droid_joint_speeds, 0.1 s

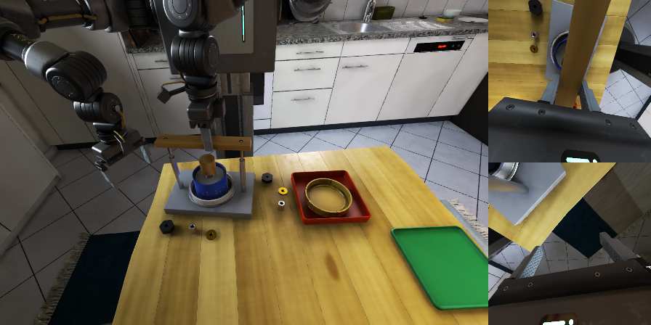R joints 96 37 -119 122 -66 -8 111, 409 -256 881, 0 0 -100, 87 -49 0, 110. L joints 108 -2 -107 107 -68 13 104, 411 -7 991, 0 0 -100, -100 7 0, 37. Torso joints 752. Base. Camera 871 103 1324, -75 -4 -66, -3 100 -3

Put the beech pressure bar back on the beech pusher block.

[0.00, 0.00, 0.00, 0.00, 0.00, 0.00, 0.00, 0.00, -0.05, 0.00, -0.03, -0.01, 0.01, -0.05, -0.01, 0.77, 0.000, 0.000, 0.000, 0.00]
